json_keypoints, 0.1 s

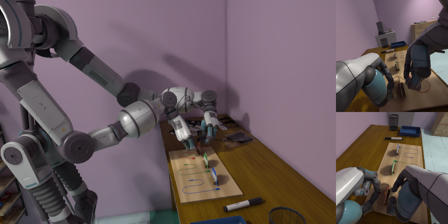R 649 90 49, 40 35 -85, 9 -94 -34, 5, tips 24 40 133, 26 76 135, 9 54 93. L 702 97 50, -30 -29 -91, -34 92 -18, 0, tips 24 -47 133, 28 -64 135, 9 -55 82. Base. Camera 622 -949 535, -8 96 -28, 99 6 -8
{"right": {"points": [601.4, 48.1, 150.9, 647.9, 101.6, 53.2, 650.1, 78.3, 44.7], "thumb": [24.0, 39.8, 133.0], "index": [26.4, 76.3, 135.3], "middle": [8.5, 53.9, 92.7]}, "left": {"points": [737.8, 131.2, 159.3, 698.2, 105.8, 48.4, 705.0, 87.4, 52.0], "thumb": [24.0, -47.5, 133.4], "index": [27.9, -64.3, 134.9], "middle": [8.6, -55.4, 81.6]}, "base": [0.0, 0.0, 0.000]}

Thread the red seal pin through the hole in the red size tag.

{"right": {"points": [605.4, 48.9, 151.6, 651.8, 102.4, 53.9, 654.0, 79.1, 45.4], "thumb": [24.0, 40.6, 133.5], "index": [26.4, 75.8, 135.2], "middle": [8.5, 53.7, 92.5]}, "left": {"points": [735.6, 129.0, 160.2, 696.0, 103.7, 49.3, 702.8, 85.2, 52.9], "thumb": [24.0, -49.5, 132.8], "index": [28.4, -60.6, 132.6], "middle": [8.6, -55.4, 81.5]}, "base": [0.0, -0.2, 0.000]}
